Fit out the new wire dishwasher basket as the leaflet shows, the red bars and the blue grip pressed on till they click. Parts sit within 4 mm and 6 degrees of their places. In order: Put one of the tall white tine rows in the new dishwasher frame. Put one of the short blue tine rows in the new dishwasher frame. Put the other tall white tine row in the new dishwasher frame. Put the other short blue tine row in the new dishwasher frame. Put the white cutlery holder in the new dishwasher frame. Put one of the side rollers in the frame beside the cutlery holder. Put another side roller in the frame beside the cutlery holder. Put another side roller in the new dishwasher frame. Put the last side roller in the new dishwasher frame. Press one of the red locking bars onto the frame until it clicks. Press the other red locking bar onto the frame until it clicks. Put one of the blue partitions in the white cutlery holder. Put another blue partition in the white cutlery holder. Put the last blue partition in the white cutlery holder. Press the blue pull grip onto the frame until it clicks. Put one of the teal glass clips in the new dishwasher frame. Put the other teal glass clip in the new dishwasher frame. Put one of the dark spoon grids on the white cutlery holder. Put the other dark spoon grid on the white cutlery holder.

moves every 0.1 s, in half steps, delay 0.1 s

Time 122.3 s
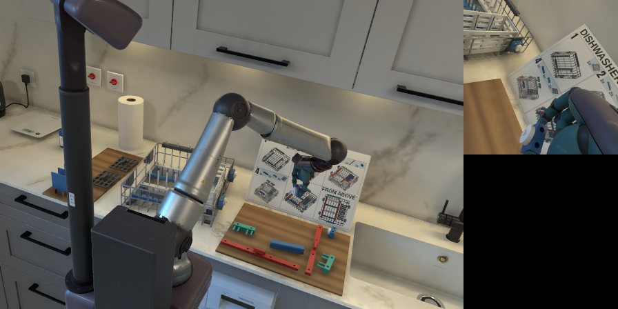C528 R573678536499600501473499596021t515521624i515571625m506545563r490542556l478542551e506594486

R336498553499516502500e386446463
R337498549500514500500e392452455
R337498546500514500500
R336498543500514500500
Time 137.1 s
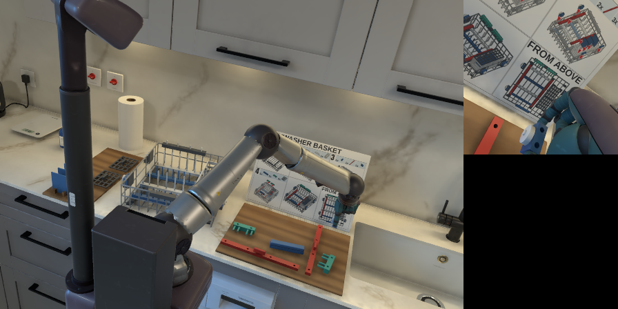C528 R622700534500600500542500591022t516522624i515571625m507545563r490543556l478541551e532615490

R457372515500498500500e445442494
R419398532e423438500
R384434549500496500500e404436506
R359464560500494500500e394438506
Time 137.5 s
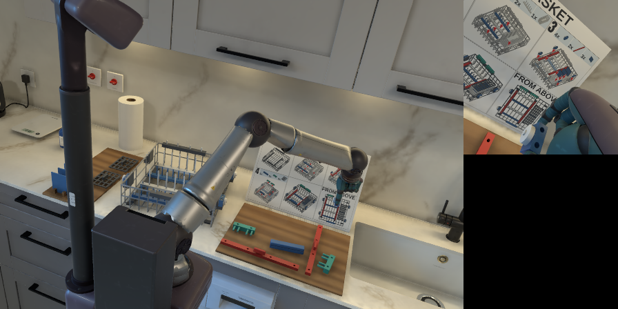C528 R611680538500600500541500591021t516522624i515571625m507545563r490543556l478541551e521604489

R345484565e390444504
R341496567499494502500t500515497i502485497e391452499
R340498566499494502500e396458496
R340498566499494502500e402464492
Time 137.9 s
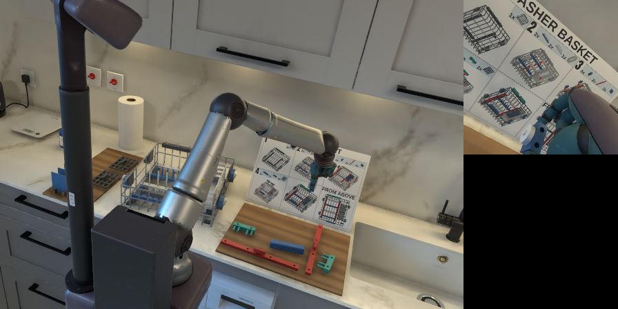C528 R590678548500600500539500592021t516522624i515571625m507545563r490543556l478541551e503596489

R341498567502494501500e404470489
R341498567502494501500e407476488
R341500567502494501500
R341500567499494502500
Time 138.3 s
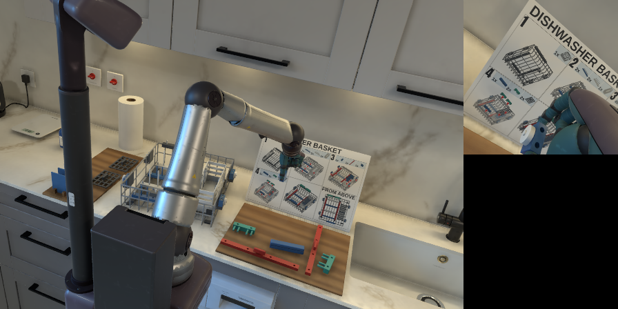C528 R564678559500600500536500593021t515522624i515571626m507545563r490543556l478541551e488591487

R341498567499494502500
R341498567499494502500e416500496
R341498567500494500500e414506499
R343498565500494500500e413512500
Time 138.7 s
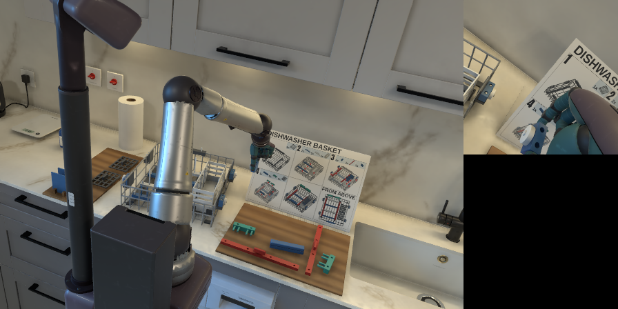C528 R538678570499600500533501594021t515522624i515571626m507545563r490543556l478541551e474590486

R343498565e415518504
R343498565502494501500e416524506
R341500567502494501500
R343500565502494501500
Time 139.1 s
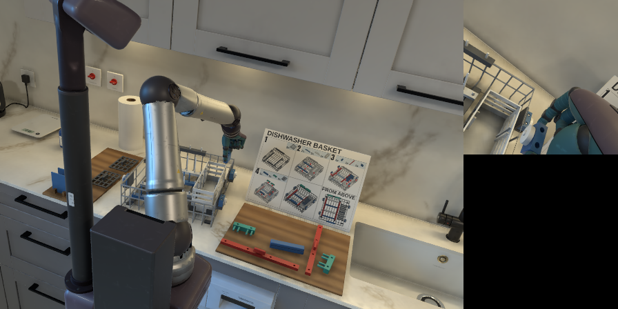C528 R512678582499600500530500595021t515522624i515571626m507545563r490543556l478541551e460593486

R344498567500494500500
R344498567500494500500
R344498567502494501500e420554518
R343498565
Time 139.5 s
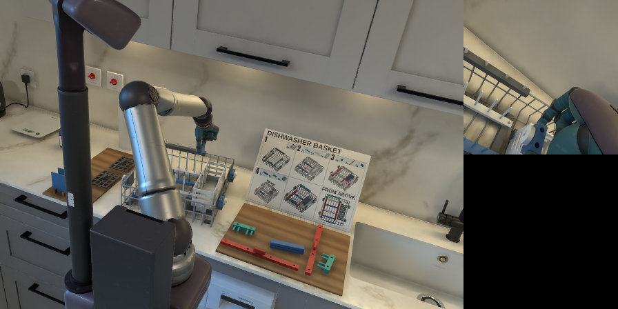C528 R487678593499600500527500596021t515522624i515571626m507545563r490543556l478541551e448600489

R343498565502494501500
R343498565
R344504567500494500500
R345512565502494501500
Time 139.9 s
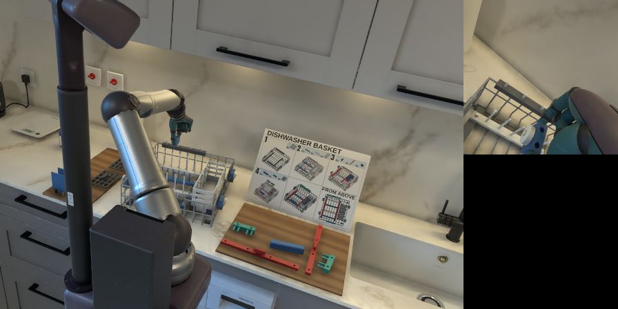C528 R461678604499600500524500597021t515522624i515571626m507545563r490543556l478541551e437611492

R361538557e463588540
R394576543500496503500e467592538
R431600526e475580531
R466602512
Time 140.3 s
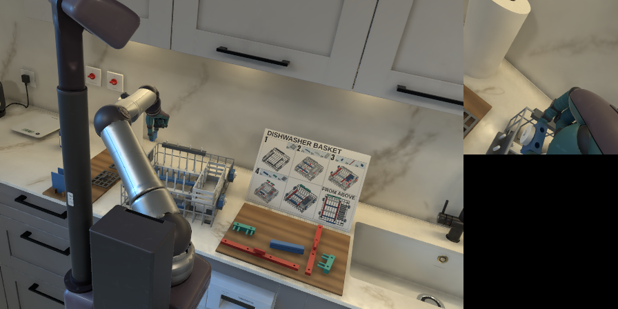C528 R438688614499600500522501598021t515522624i515571626m507545563r490543556l478541551e431625498

R489576502
R500544497
hold
hold
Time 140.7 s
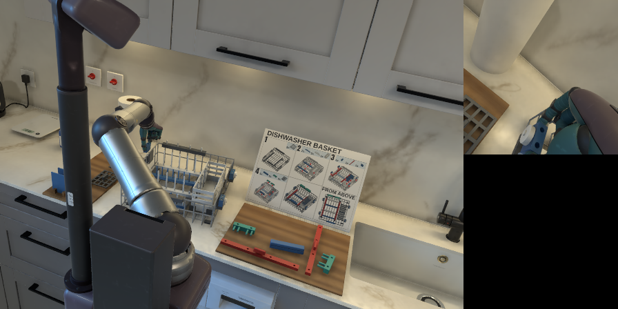C528 R436698615498600500522501598021t515522624i515571626m507545563r490543556l478541551e430629500

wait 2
R502498497
hold
R504498495
R505498496
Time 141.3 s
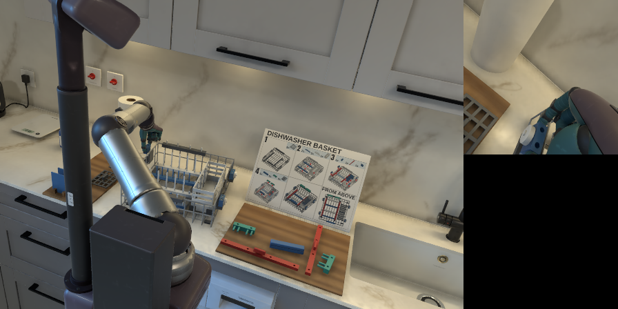C528 R437698615498600500521500598021t515522624i515571626m507545563r490543556l478541551e430629500

hold
hold
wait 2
R506500495503498500500
R509504492503496500500
